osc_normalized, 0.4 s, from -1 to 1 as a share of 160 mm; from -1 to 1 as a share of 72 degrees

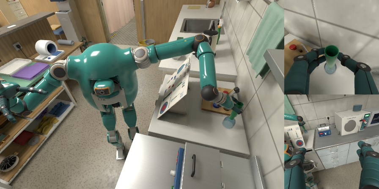R 329 -279 372, 54 76 -37, 80 -60 -6, 126, tips 0 -75 146, 12 74 147, -12 74 147. L 372 681 171, 2 82 -58, 100 -2 0, 24, tips 0 21 145, 12 -20 146, -12 -20 146. Base. Camera 791 148 777, -71 6 -70, 15 99 -7

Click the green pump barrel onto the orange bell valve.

[0.000, 0.000, 0.000, 0.000, 0.000, 0.000, -1.00, 0.000, 0.000, 0.000, 0.000, 0.000, 0.000, 0.000, 0.000, 0.000, 0.001, 0.001, -0.011, 0.000, 0.000, 0.000, 0.86, 0.000, 0.000, 0.000, 0.000, 0.000, 0.000, 0.000, 0.000, 0.000, 0.000, 0.000, 0.000]
